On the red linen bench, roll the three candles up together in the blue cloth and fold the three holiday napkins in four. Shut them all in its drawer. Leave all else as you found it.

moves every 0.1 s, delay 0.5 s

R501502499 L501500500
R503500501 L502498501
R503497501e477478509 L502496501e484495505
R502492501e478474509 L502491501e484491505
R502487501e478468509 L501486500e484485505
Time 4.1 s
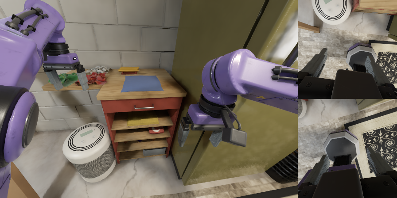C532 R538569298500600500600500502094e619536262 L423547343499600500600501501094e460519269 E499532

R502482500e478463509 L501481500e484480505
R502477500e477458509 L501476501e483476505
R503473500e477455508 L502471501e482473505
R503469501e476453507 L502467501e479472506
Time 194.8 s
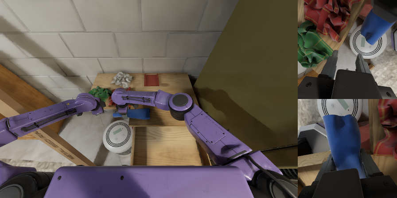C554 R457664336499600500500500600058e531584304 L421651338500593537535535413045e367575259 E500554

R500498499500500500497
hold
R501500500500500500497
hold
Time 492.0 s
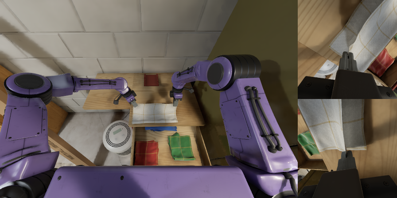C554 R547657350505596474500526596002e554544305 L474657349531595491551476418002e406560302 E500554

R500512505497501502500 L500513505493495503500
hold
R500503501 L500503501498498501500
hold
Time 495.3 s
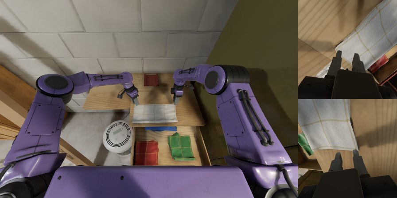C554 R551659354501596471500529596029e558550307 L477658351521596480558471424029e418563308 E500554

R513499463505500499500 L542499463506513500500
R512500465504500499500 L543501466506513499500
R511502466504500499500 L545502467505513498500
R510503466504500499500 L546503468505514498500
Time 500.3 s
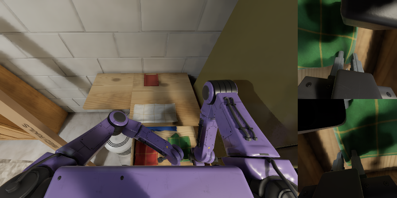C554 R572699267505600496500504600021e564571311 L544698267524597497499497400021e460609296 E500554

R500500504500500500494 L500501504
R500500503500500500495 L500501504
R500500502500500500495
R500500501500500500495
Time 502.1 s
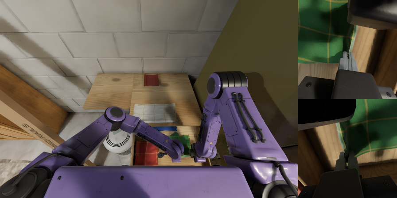C554 R572690272505600497500503600010e563561310 L544690272524597497500497400003e458605299 E500554

R503472518501500500500 L502472518501500500500e496485507
R504471522501500499500 L503471522502500500500
R504471524 L504471524501500499500
R504472526501500499500 L504472526501500499500
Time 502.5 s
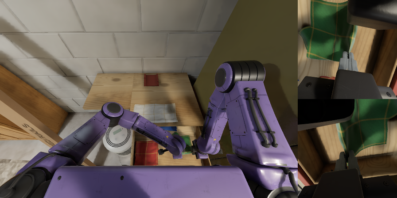C554 R572682276505600498500502600010e563550307 L544682276524597498500498400003e457600302 E500554

R504474527501500499500 L505473527501500499500e494487505
R506476528501500498500 L506475528501500499500
R508477530502500498500 L508476529502500499500
R510478530502500498500 L510478530502500499500
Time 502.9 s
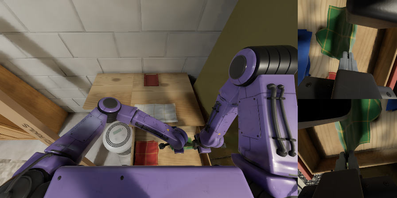C554 R573672282505600499500501600010e564537302 L545672282524597499500499400003e455594305 E500554

R511480531502500498500 L511480530502500499500e503493501
R511482530502500498500 L511482530502500499500
R509485528502500498500 L509484528503500499500
R507487525502500499500 L506487525503500499500
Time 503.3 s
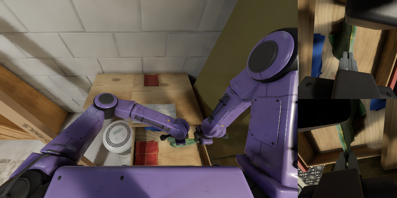C554 R575663291507600500500500600010e564526294 L547663291526597500500500400003e453589307 E500554

R504491521503500499500 L504490521503500499500
R502494514 L503494514
hold
hold
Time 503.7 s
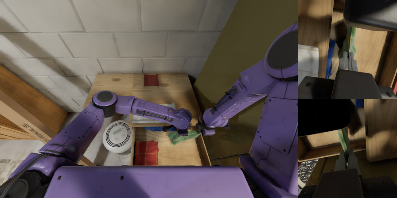C554 R578656302509600502500498600010e564519288 L550656301527596502500502400003e454586307 E500554

hold
hold
hold
hold
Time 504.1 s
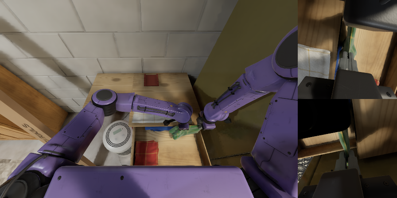C554 R580653308510599505500495600010e565517286 L552653308527596505500505400002e455584307 E500554

hold
hold
hold
hold
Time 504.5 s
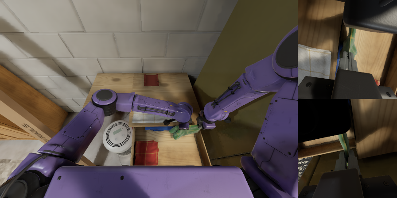C554 R580653308510599505500495600010e564517286 L552653308528596505500505400002e455584308 E500554

hold
hold
hold
hold
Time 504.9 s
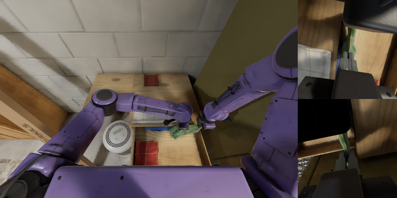C554 R580653308510599505500495600010e564517286 L552653308528596505500505400002e455584307 E500554

hold
hold
hold
hold
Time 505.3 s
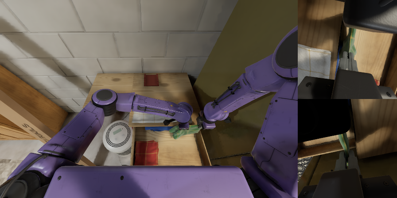C554 R580653308510599505500495600010e564517286 L552653308528596505500505400002e455584307 E500554

hold
hold
R500498499500500500510 L500498499
R500497499 L499497499
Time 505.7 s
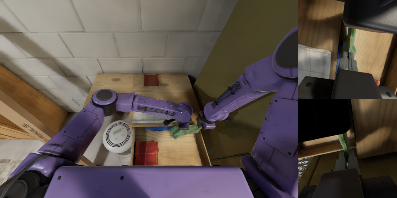C554 R580653308510599505500495600010e564517286 L552653308528596505500505400002e455584307 E500554

R500495498 L499495499
R500494498500500500510 L499494498e500501500
R500493498 L500492498
R500493498 L500491498
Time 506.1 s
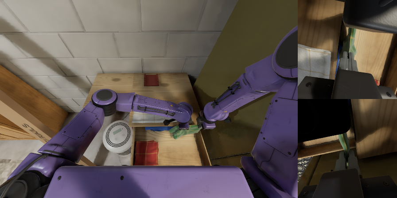C554 R580653308510599505500495600011e564517286 L552653308528596505500505400002e455584307 E500554

R500493499 L498488497
R500493501 L496485496
R499493503499500501500 L492479495501500499500
R499493504499500501503 L488474494
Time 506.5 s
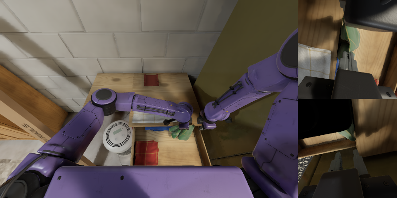C554 R580652308510599505500495600030e564516285 L552652308528596505500505400002e454583308 E500554

R499492505499500501500 L484469493501500499500e482483505
R499492506499500501500 L481466493501500499500e478481505
R499493508498500501500 L478464492501500499500e477480505
R498494509498500501500 L476462492502500499500e474478503
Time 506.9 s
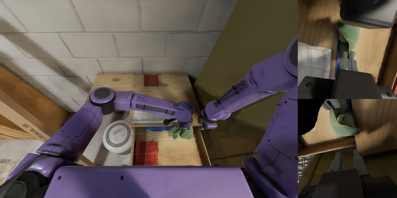C554 R580649308510599505500495600030e564515283 L551648307528596506500506400002e453582308 E500554

R498494510498500501500 L474461494
R498495510498500501500 L473462495502500500500
R498497510498500501500 L472464497502500500500
R498498511498500501503 L471466499e471479497
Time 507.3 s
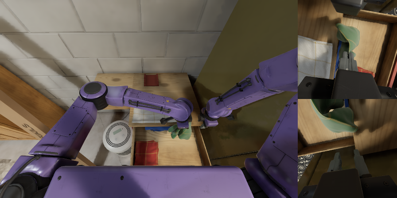C554 R580646309509600504500496600033e566513280 L546637304529595507501507400002e448576310 E500554

R497499511498500501500 L469467501502501500500e467484496
R496500513498500501500 L466468503e465485494
R494500515498500502500 L461467505502500501500e462482491
R493501518 L457467507502500502500e459481488
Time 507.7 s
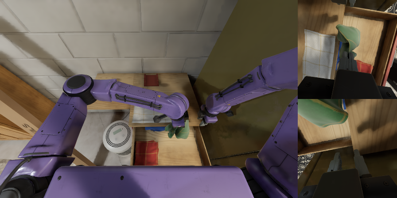C554 R579645313508600501500499600033e567513280 L537624302531595509501510400002e439568311 E500554

R491501520499500502500 L453468508502499503500e457485486
R490501521498500501500 L450469509502499503500
R489502521498500501500 L448473510502500504500
R489502522498500501503e494510512 L447476511502500504500
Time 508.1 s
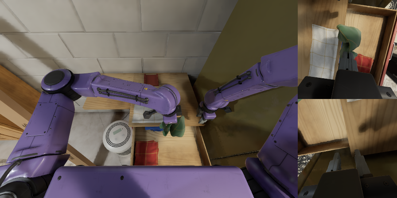C554 R578644317507600499500501600036e568514281 L526613303531594511500512401002e428561309 E500554

R490502520 L447482511502500504500
R490502519499500501500 L449487511502499504500e459501475
R490502518499500501500 L450493512503499505500e461506475
R490502517499499501500 L450497515503499505500
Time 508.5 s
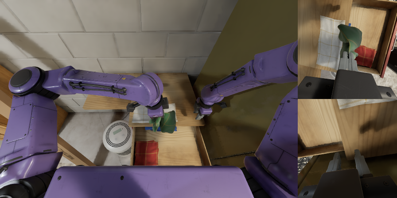C554 R575645323505600497500503600036e569516284 L511602305529595514501515401002e413556305 E500554

R490502516499498501500 L449501518503499505500
R489502516499497501500 L448502522503499506500
R489503516499497501500 L446504525503499506500e472512472
R489503516499496501500 L446504528503498507500e473513473
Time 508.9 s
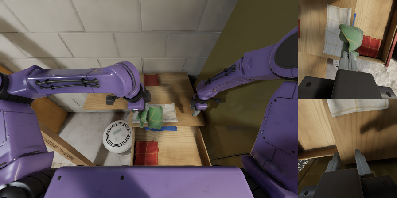C554 R572646330504600495500505600039e567519288 L493596309525595517501517402002e398554297 E500554

R489504516499496501500 L446505530503498507500e476514474
R489504516499495501503 L446505531504498507500e481513476
R489504515500495501500 L447505531504498507500
R489503514500495501500 L449505531504498507500
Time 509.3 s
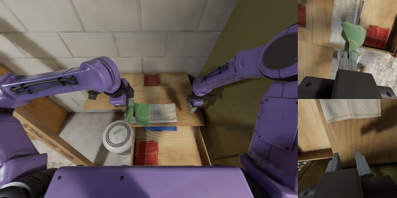C554 R568646336503600493498507600039e566522291 L476596315520596521500521402002e386557287 E500554

R490503513500495501500 L453505530503498507500
R491503512499495501500 L456505529503498507500
R492503511499496501500 L461505526503498506500
R493502510500496501500 L466504523503499505500
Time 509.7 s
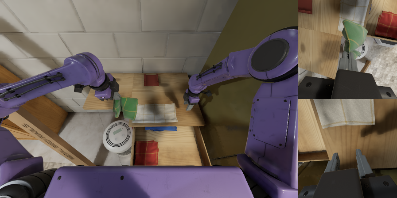C554 R564648341502600492492508599042e565526294 L458598325513596525500525403002e377561278 E500554

R494502507 L472503519503499504500
R495501506500497500500 L478502514502499503500
L486501508
R499500502500499500500
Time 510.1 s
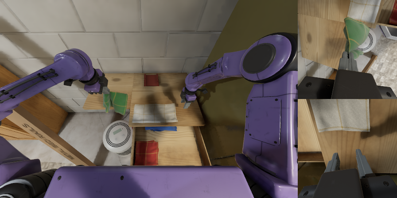C554 R561649346502600491486509599042e564530297 L441600336504596529500529404002e373564271 E500554

hold
hold
hold
hold
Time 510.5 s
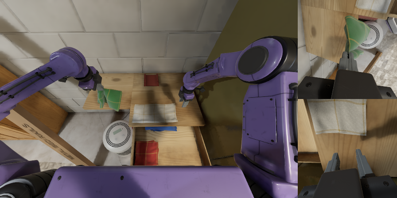C554 R559649348502600491483509598042e564531298 L433601341501595531500531405002e372565270 E500554

hold
hold
hold
hold
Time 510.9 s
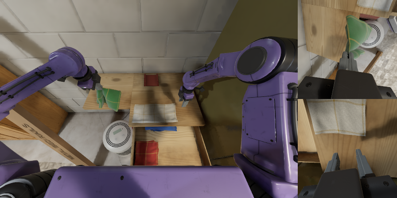C554 R559649349501600491482509598042e564531298 L432601342500595531501531405002e371565269 E500554

hold
hold
hold
hold
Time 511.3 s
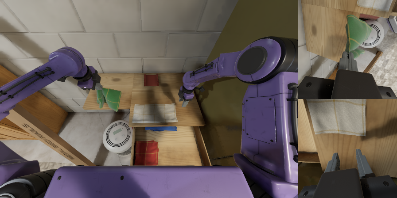C554 R559649349502600491482509598042e564531298 L432601342500595531501531405002e372565269 E500554

hold
hold
hold
hold
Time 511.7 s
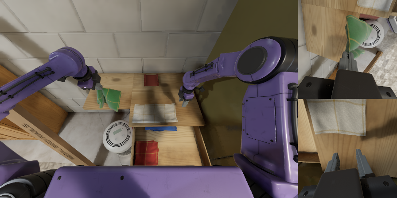C554 R559649349501600491482509598042e564531298 L432601342500595531501531405002e372565269 E500554

hold
hold
hold
hold
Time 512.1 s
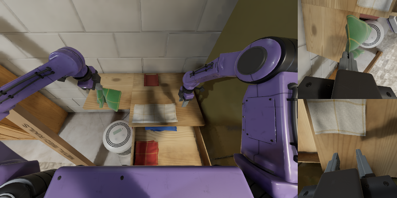C554 R559649349501600491482509598042e564531298 L432601342500595531501531405002e372565269 E500554

L498500511501500500500
L496501523e506503512
L493502536502500501500e509504518
L492502543e512504522
L491502545503500500500
L492503541503500500500
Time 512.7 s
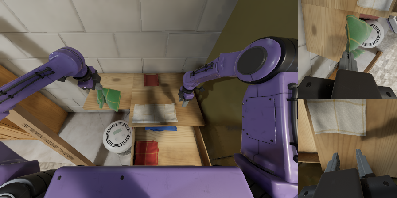C554 R559649349501600491482509598042e564531298 L432601342500595531501531405002e372565269 E500554

L493506534504500500500
L494510527
L495515522503500500500
L495519519
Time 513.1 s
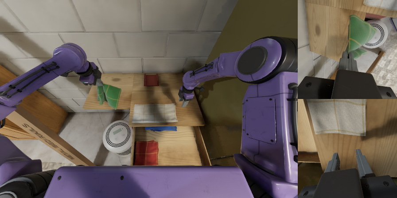C554 R559649349502600491482509598042e564531298 L430601353500595532500532405002e375566276 E500554

L496522518503500500500
L498524517
L499524515503500500500e503512505
L499523515503500500500e502512505
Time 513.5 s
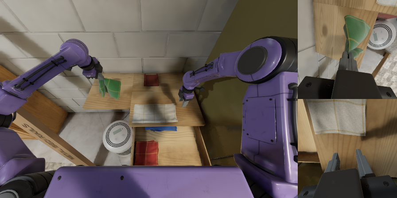C554 R559649349502600491482509598042e564531298 L428603364500594535500535406002e378567280 E500554

L500523514504500500500e503512503
L500522514e503511503
L500523514504500500500
L500524515
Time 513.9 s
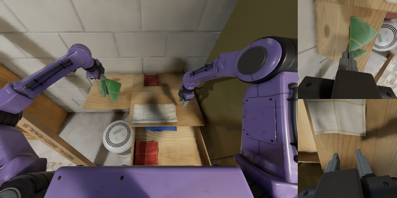C554 R559649349502600491482509598042e564531298 L426610370500593537500537407002e379569282 E500554

L500525518504500500500
L501525521
L500525524504500500500
L500526526504500500500
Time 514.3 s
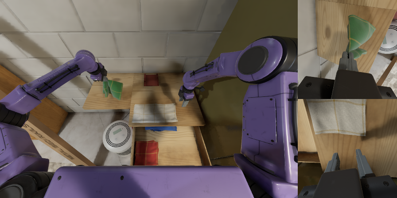C554 R559649349501600491482509598042e564531298 L426618375500592540500540408002e380573283 E500554

L500527527504500500500
L500527527
L500528526503500500500e518514515
L500528526503500500500e518516512
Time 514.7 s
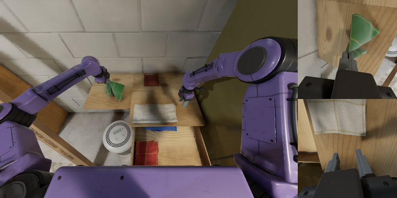C554 R559649349502600491482509598042e564532298 L426627381500590543500543410002e383577286 E500554

L500529525504500500500e519517513
L500529525e521516512
L500529523
L500529521502500500500
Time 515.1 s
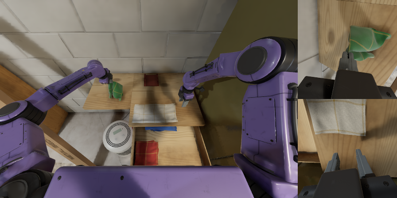C554 R559649349502600491482509598042e564532298 L426637391500589546500546411002e389581292 E500554

L500530518
L500529516
L500527513
L500522510
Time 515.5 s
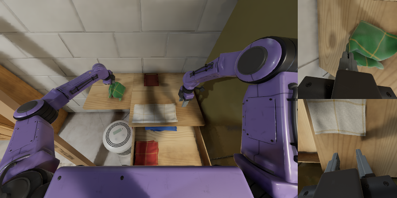C554 R559649349502600491482509598042e564531298 L426645399500587549500549413002e394585295 E500554

L500514506
L500507503
hold
hold
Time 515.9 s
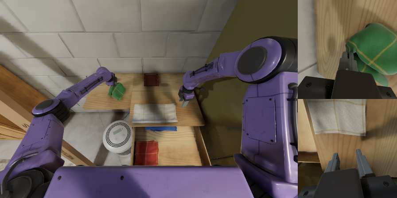C554 R559649349502600491482509598042e564531298 L426657406500587550500550413002e405590300 E500554

hold
hold
R499500500 L500499500500500500511
R498500501500499500500 L500498499500500500524
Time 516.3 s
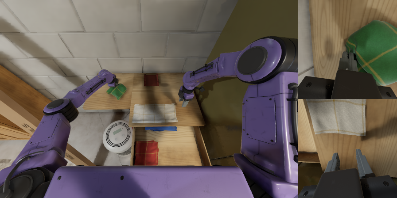C554 R559649349502600491482509598042e564531298 L426662408500587550500550413002e408592301 E500554

R497500501500498500500 L500496498
R496500502500496500500 L501494497
R495500502500495500500 L501489495500499500500
R494501503500494500500 L502482493499498500505e488494496
R492501504501492500500 L505474489499496500500e485492496
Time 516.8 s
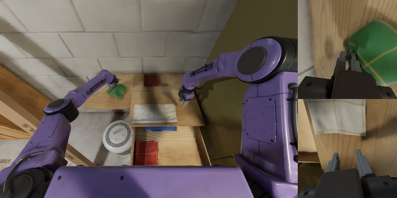C554 R558649349501600491482509598042e564531298 L426662408500586550500550414025e408592302 E500554

R491501504501491500503 L507468486498494500503
R489500504500489500500 L509470483498493500500
R488501504500489500500 L510476480497492500500
R487501504500488500500 L513485478496491499500
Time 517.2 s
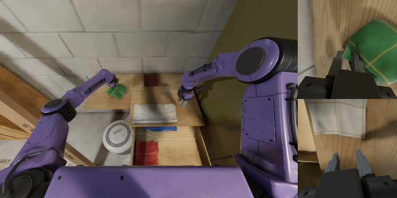C554 R557649349502600491477509597042e563532299 L426658407499587550501550413031e405590301 E500554

R486502504500488501500 L517493475496490499504
R484502504500487501500 L523498471495488498500
R482502504500487501503 L529501467494487497500e499498500
R481502505500486501500 L534501462493485496500e501499501
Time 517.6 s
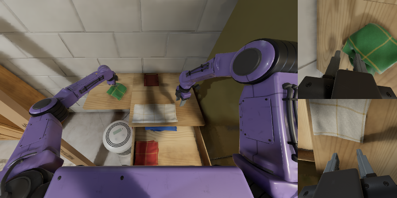C554 R554650351503600492468509594045e562533299 L428649402496587549506549413034e401587299 E500554

R480502505500486501500 L538501459492483496504e504500502
R479502505500486501500 L542501456491482495500
R478502505501485502500 L545502455491481495500
R478503504501485502500 L547502454491480495500
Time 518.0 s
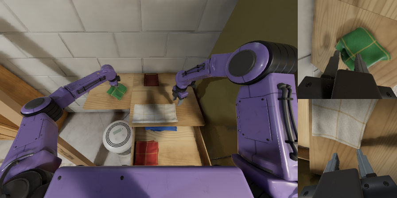C554 R549650352503600492454509588045e561534300 L434647394492589544517545412038e398584298 E500554

R478503504501485502503 L548502454491480494504e514496509
R478503504500485502500 L547502455492480494500e515497509
R478503504500485502500 L545502456493480494500e516499509
R479503503500485502500 L543502459494480494500e517499509
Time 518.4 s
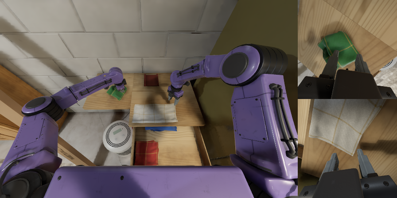C554 R542651354504600493440508580048e559537302 L447647380489593534537536414042e398584298 E500554

R480503502500485501500 L541502462494481495503e517500508
R481503502501485501500 L539503465495481495500
R481504501501485502503 L537504467496481495500
R481505500500485502500 L537505468497480495500
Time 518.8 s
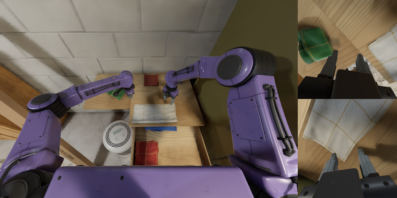C554 R534652355503600494427506568051e556539303 L462648365489597524558525422046e402582301 E500554

R480504499500484502500 L537506468497480494503
R479505498500483502500 L538508468497479494500e518503506
R479505497500483502500 L537510468497479494500e521506506
R479505497500483502500 L536511469497479495500e520507505
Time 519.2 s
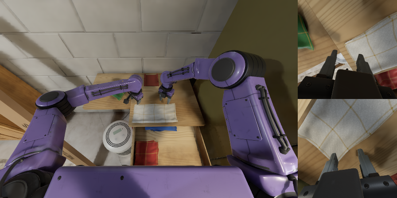C554 R527654356502600494415505552054e554542304 L478649351491598515577517438049e409582304 E500554

R480506496500483502503 L535511471498479495503e521505505
R482507496500484502500 L533512473498480495500e520506504
R484507496501486502500 L531513476499482495500e519507503
R486507496501488502500 L526513479499484496500e517507502
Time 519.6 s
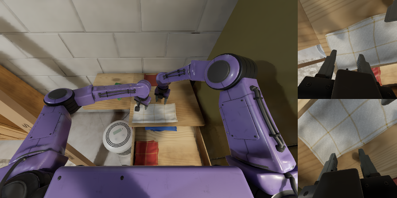C554 R520655356501600494406503534054e552545305 L490651340494599510591510459052e416582307 E500554

R487507496500489501500 L522513482499487497503e515508501
R490507497500492501500 L516513487499490497500
R493508499500495500500 L511513492499493498500
R497511499500497500500 L506514496
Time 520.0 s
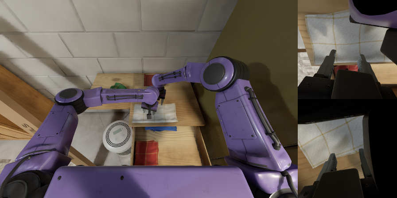C554 R514657355500600494402501518057e551547306 L500654332497600507598505479055e421583308 E500554

R499513500 L503515497
R500515500 L501516499
R500516500 L500516500
R500515500 L500514500
